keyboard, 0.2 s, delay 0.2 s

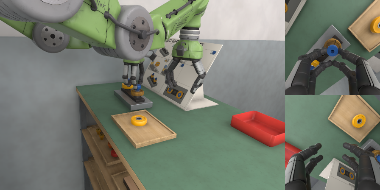R 144 183 624, 0 100 0, -90 0 44, 55, tips 18 -36 147, 18 35 147, -18 35 147, -18 -35 147. L -27 233 782, 0 100 0, -35 0 -94, 23, tips 18 19 147, 18 -20 146, -18 -7 142, -18 7 142. Base. Camera 323, 2 33 94, 100 -5 0

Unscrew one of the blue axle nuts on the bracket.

L> d2 w3 e11 z3 thumb 0 3 1 index 0 -4 1 middle 0 -2 0 ring 0 2 0
